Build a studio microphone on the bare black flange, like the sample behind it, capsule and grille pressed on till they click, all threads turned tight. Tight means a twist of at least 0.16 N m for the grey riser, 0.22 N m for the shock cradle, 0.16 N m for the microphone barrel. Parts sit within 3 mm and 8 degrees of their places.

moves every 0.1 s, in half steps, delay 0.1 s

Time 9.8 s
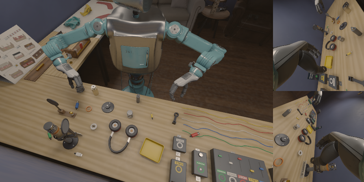C553 R406641361498592461582479447046t515516624i521577626m504578626e361628452 L545641344492592462593521531046t515484624i521423626m504422625e618627416

B514466458
R504498502 B509478472
B504491488
hold
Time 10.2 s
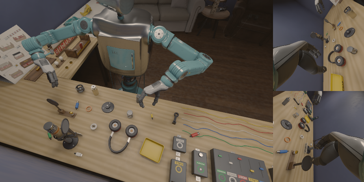C553 R375641370494592462574478436046t515516624i521577626m504578626e342628466 L510641334487592464596521519046t515484624i521423626m504422625e592627395

hold
L498508510501502499500t500497500i500502500m500501500 B500499499
L491516525507502496500t500491499i500505499m500503499
L485530545513504493500t500496500i500502500m500501500
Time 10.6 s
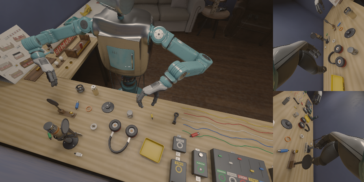C553 R375641370493592462574479436046t515516624i521577626m504578626e342628466 L510642335487592464596521518045t515483624i521423626m504423625e592627395

L485544562517506492500t500501500m500501500
L484560578521510490500
L476570587526512489500i500499500
L473574593527512488500
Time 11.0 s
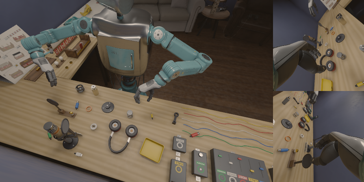C553 R374641371493592462574479436046t515516624i521577626m504578626e341628466 L506651347491597476598513515040t515480624i521425625m504424625e592627397

L475568592526512489500t500501500
L482556585523510492500
L485544576518508493500
L489530555511504494500
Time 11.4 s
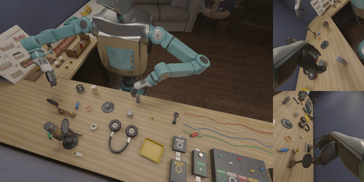C553 R374641371493592462574479436046t515516624i521577626m504578626e341628466 L501665367498600494600503509042t515482624i521425625m504424625e591632397

L494516537507502499500
L497506517503502500500
L500502506
hold
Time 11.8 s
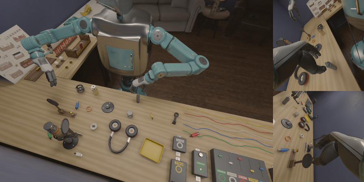C553 R374641371493592462574479436046t515516624i521577626m504578626e341628466 L500669376500600500600500506042t515482624i521425625m504424625e591634398

hold
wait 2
L500500497
hold
hold
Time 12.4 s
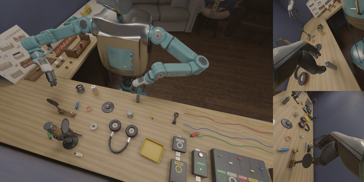C553 R374641371493592462574479436046t515516624i521577626m504578626e341628466 L500669376500600500600500506042t515482624i521425625m504424625e591634398

hold
L499516501
L499536501
L499556501
L499568501
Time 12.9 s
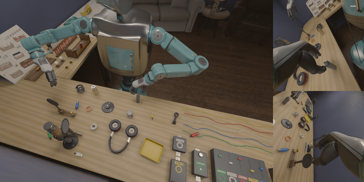C553 R374641371493592462574479436046t515516624i521577626m504578626e341628466 L500673376500600500600500506042t515482624i521425625m504424625e591635399

L499566501
L500556503
L501538501501498499500
L500520500
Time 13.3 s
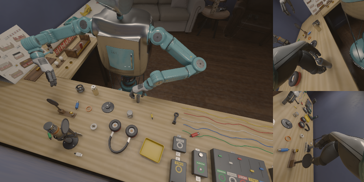C553 R374641371493592462574479436046t515516624i521577626m504578626e341628466 L500686376500600500600500506042t515482624i521425625m504424625e590639402

L499508499500500500500
hold
hold
L500500500
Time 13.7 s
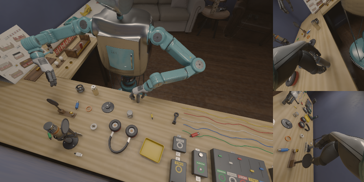C553 R374641371493592462574479436046t515516624i521577626m504578626e341628466 L500689376500600500600500506042t515482624i521425625m504424625e590641402

hold
Lt500495500i500505500m500505500
hold
Li500505500m500505500
Lt500496500i500505500m500505500
Li500505500m500505500
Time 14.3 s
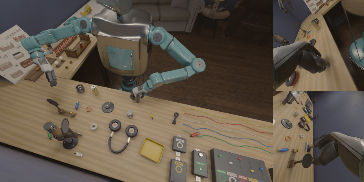C553 R374641371493592462574479436046t515516624i521577626m504578626e341628466 L500689376500600500600500506032t515477624i521430625m504430625e590641402

Lt500496500i500505500m500505500
Lt500496500i500505500m500505500
Lt500496500i500505500m500505500
Lt500501500i500501500m500505500
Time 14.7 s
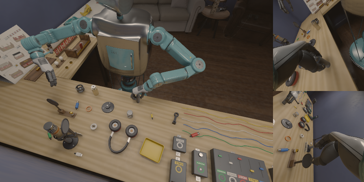C553 R374641371493592462574479436046t515516624i521577626m504578626e341628466 L500689376500600500600500506022t515474624i521436626m504436625e590640402

Lm500503500
Lt500494499i500504499m500501499
Lt501488498i500507498m500501499
hold
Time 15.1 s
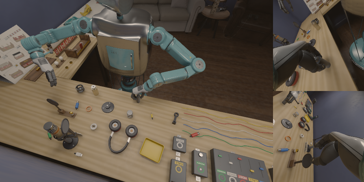C553 R374641371493592462574479436046t515516624i521577626m504578626e341628466 L500689376500600500600500506021t515474625i521437626m504438625e590640402

Li499507498m500503499
L500492500
L500478500
L500468500t501490497
